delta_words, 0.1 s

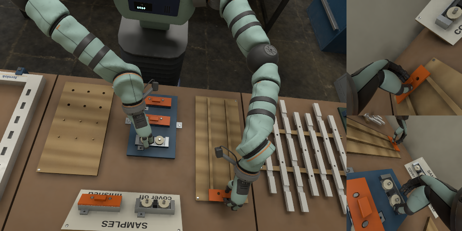R -24 627 222, 1 100 0, 35 -1 -94, 32, tips 13 16 104, 20 61 106, 5 62 105. L 237 642 48, -1 100 0, 4 0 100, 12, tips 13 -28 105, 20 -52 105, 5 -52 105. Camera 677, 10 90 43, 99 -11 0

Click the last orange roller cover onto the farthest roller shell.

R right 1 up 6 away 1 open 11t500495500i500506500m500505500 L down 1 close 12t501486496i499507498m500506498
